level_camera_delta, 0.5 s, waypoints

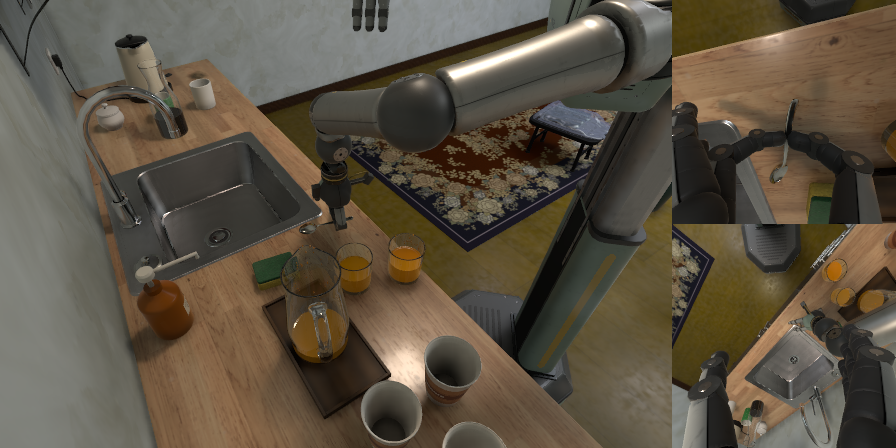R 66 221 816, 0 100 0, -24 0 -97, 126, tips 0 -75 145, 23 74 147, 0 74 147, -23 74 147. L -33 677 722, -3 100 7, 28 7 -96, 0, tips 0 13 128, 23 -95 135, 0 -5 130, -23 -94 136. Camera 716, -3 69 72, 100 5 0

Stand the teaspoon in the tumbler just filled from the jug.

R500500500500500500500 L501420500500500500499t500497499i500502502m500503498r500501500
